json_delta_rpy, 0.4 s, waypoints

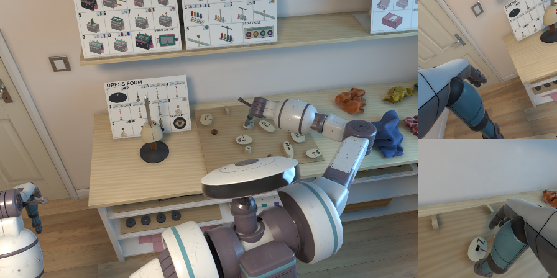R 844 -437 888, 26 15 -95, 54 -84 2, 56, tips 21 6 153, 21 110 154, 9 55 93. L 503 597 1106, 0 0 -100, -100 0 0, 119, tips 22 14 152, 30 -130 154, 6 -130 154. Base. Camera -305 301 2150, 63 -27 -73, -38 -92 1

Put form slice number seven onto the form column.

{"right": {"position": {"x": 3.8, "y": -5.3, "z": -4.9}, "rotation": {"roll": 4.1, "pitch": -5.0, "yaw": 31.0}, "grip": 0.40, "thumb": {"thumb_x": 0.0, "thumb_y": 5.7, "thumb_z": 0.0}, "index": {"index_x": 0.6, "index_y": -6.3, "index_z": 0.0}, "middle": {"middle_x": -1.0, "middle_y": 0.0, "middle_z": 0.0}}, "left": {"position": {"x": -0.1, "y": -0.2, "z": 0.2}}}
